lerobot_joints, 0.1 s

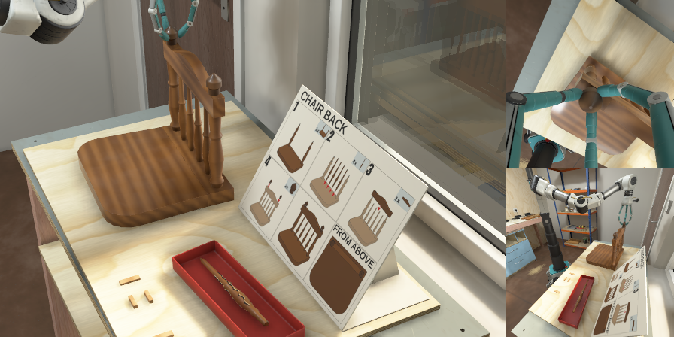R joints 57 42 -22 65 45 -114 134, 620 -553 296, 0 0 -100, -72 -69 -1, 25, tips 0 -17 198, 18 7 199, -15 12 199. Torso joints 494. Base. Camera -964 -1198 1018, 81 23 -54, 27 -96 0
{"j1.pos": 56.7, "j2.pos": 41.6, "j3.pos": -21.5, "j4.pos": 65.4, "j5.pos": 45.1, "j6.pos": -113.9, "j7.pos": 134.3, "grip.pos": 14, "thumb_x.pos": 0.0, "thumb_y.pos": -17.4, "thumb_z.pos": 197.8, "index_x.pos": 18.0, "index_y.pos": 7.4, "index_z.pos": 199.1, "middle_x.pos": -15.3, "middle_y.pos": 11.7, "middle_z.pos": 198.8, "t1.pos": 493.5, "forward.pos": 0.0, "left.pos": 0.0, "turn_left.pos": 0.0}

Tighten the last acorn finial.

{"j1.pos": 56.6, "j2.pos": 41.8, "j3.pos": -21.6, "j4.pos": 65.6, "j5.pos": 45.4, "j6.pos": -113.9, "j7.pos": 133.2, "grip.pos": 6, "thumb_x.pos": 0.5, "thumb_y.pos": 5.9, "thumb_z.pos": 189.4, "index_x.pos": -23.0, "index_y.pos": -0.9, "index_z.pos": 183.1, "middle_x.pos": 14.3, "middle_y.pos": -14.1, "middle_z.pos": 182.2, "t1.pos": 493.5, "forward.pos": 0.0, "left.pos": 0.1, "turn_left.pos": 0.0}
